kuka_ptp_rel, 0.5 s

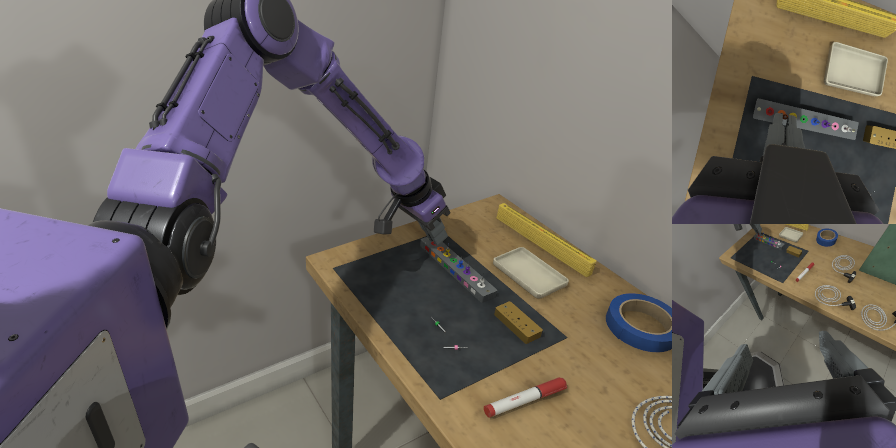R joints 132 50 74 144 100 42 -6, 301 23 1022, 13 69 -71, 99 -9 10, 94. L joints 2 125 117 97 -40 -13 15, 314 731 801, 36 32 -88, 74 -67 6, 6. Torso joints 666. Base. Camera 373 -122 1412, -24 78 -58, 96 29 0

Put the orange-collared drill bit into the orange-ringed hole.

R: PTP_REL {A1 -0.04, A2 -0.03, A3 -0.02, A4 -0.06, A5 0.01, A6 0.00, A7 -0.06}
L: PTP_REL {A1 -1.49, A2 0.16, A3 0.64, A4 0.09, A5 -1.29, A6 1.17, A7 -0.47}
L: GRIP(0.0)
